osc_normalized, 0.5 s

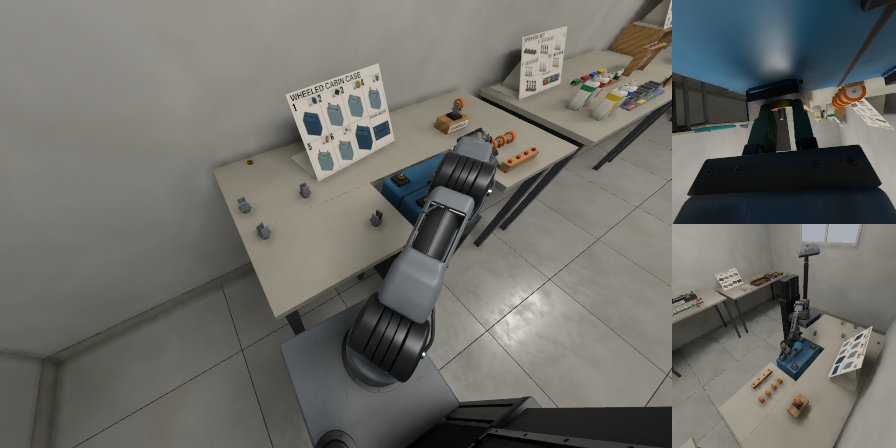R 359 -649 64, -7 -70 -71, 99 -11 1, 22. Base. Head -27 52. Camera 6 132 610, 55 -28 -79, -46 -89 0

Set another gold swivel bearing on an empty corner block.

[0.000, -0.001, 0.004, 0.000, 0.000, 0.000, 0.14, 0.000, 0.000, 0.000, 0.000, 0.000]
